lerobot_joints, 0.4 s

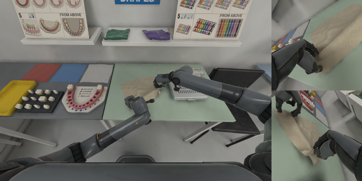R joints 45 64 -62 104 79 -36 -23, 597 -167 862, 17 -1 -99, 43 90 7, 0, tips 17 43 121, 24 57 124, 6 55 123, -14 43 57. L joints 14 12 -56 102 -19 -98 88, 465 21 804, 0 -2 -100, -86 -51 0, 44, tips 16 -17 123, 26 -77 125, 6 -77 125, -13 -40 67. Torso joints 673. Base. Head 0 52. Camera 125 0 1420, 61 0 -79, 0 -100 0
{"right_j1.pos": 45.1, "right_j2.pos": 64.3, "right_j3.pos": -61.8, "right_j4.pos": 103.7, "right_j5.pos": 78.5, "right_j6.pos": -35.6, "right_j7.pos": -23.3, "right_grip.pos": 0, "right_thumb_x.pos": 17.1, "right_thumb_y.pos": 43.4, "right_thumb_z.pos": 120.9, "right_index_x.pos": 24.4, "right_index_y.pos": 56.6, "right_index_z.pos": 123.8, "right_middle_x.pos": 5.6, "right_middle_y.pos": 54.7, "right_middle_z.pos": 122.8, "right_ring_x.pos": -13.6, "right_ring_y.pos": 43.1, "right_ring_z.pos": 56.5, "left_j1.pos": 13.6, "left_j2.pos": 12.1, "left_j3.pos": -56.4, "left_j4.pos": 102.1, "left_j5.pos": -19.2, "left_j6.pos": -97.8, "left_j7.pos": 87.7, "left_grip.pos": 46, "left_thumb_x.pos": 16.4, "left_thumb_y.pos": -16.8, "left_thumb_z.pos": 123.3, "left_index_x.pos": 26.3, "left_index_y.pos": -77.0, "left_index_z.pos": 124.7, "left_middle_x.pos": 5.6, "left_middle_y.pos": -77.0, "left_middle_z.pos": 124.5, "left_ring_x.pos": -13.1, "left_ring_y.pos": -40.0, "left_ring_z.pos": 66.8, "t1.pos": 672.5, "forward.pos": 0.0, "left.pos": 0.0, "turn_left.pos": 0.0, "pan.pos": 0.1, "tilt.pos": 52.1}

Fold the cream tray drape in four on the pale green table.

{"right_j1.pos": 45.1, "right_j2.pos": 64.3, "right_j3.pos": -61.8, "right_j4.pos": 103.6, "right_j5.pos": 78.6, "right_j6.pos": -35.6, "right_j7.pos": -23.4, "right_grip.pos": 0, "right_thumb_x.pos": 18.3, "right_thumb_y.pos": 53.1, "right_thumb_z.pos": 116.9, "right_index_x.pos": 23.4, "right_index_y.pos": 49.9, "right_index_z.pos": 121.6, "right_middle_x.pos": 5.6, "right_middle_y.pos": 50.3, "right_middle_z.pos": 120.6, "right_ring_x.pos": -13.5, "right_ring_y.pos": 43.2, "right_ring_z.pos": 56.5, "left_j1.pos": 13.3, "left_j2.pos": 12.2, "left_j3.pos": -56.7, "left_j4.pos": 100.6, "left_j5.pos": -19.4, "left_j6.pos": -96.2, "left_j7.pos": 88.5, "left_grip.pos": 46, "left_thumb_x.pos": 16.5, "left_thumb_y.pos": -16.7, "left_thumb_z.pos": 123.3, "left_index_x.pos": 26.3, "left_index_y.pos": -77.1, "left_index_z.pos": 124.7, "left_middle_x.pos": 5.6, "left_middle_y.pos": -77.1, "left_middle_z.pos": 124.5, "left_ring_x.pos": -13.2, "left_ring_y.pos": -40.3, "left_ring_z.pos": 66.5, "t1.pos": 672.5, "forward.pos": -0.1, "left.pos": 0.0, "turn_left.pos": 0.0, "pan.pos": 0.1, "tilt.pos": 52.1}
